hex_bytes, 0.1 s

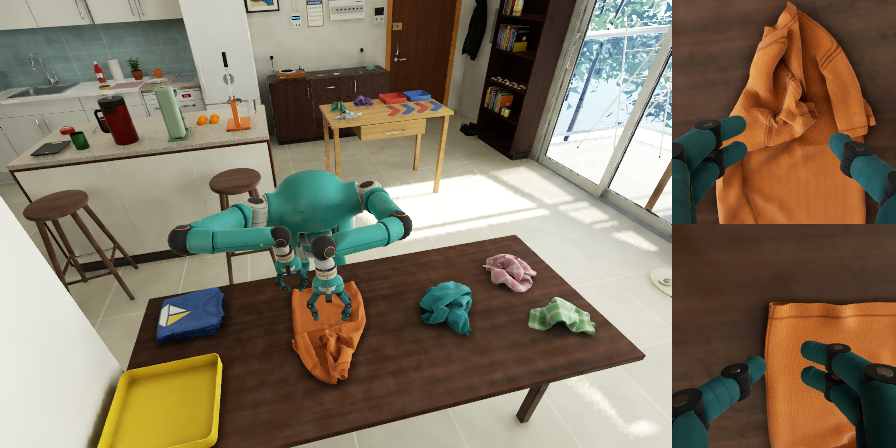R -191 895 882, 8 100 2, 98 -8 20, 27, tips 0 -23 145, 12 21 147, -12 21 146. L -52 824 692, 4 98 -17, -100 3 -3, 66, tips 0 45 146, 12 -38 147, -12 -38 147. Base. Camera 959, -3 58 82, 100 5 0

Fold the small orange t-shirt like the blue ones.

800800800800800800C83800800800800800800800800800800800800800800800829800800800800800800800800800800800800
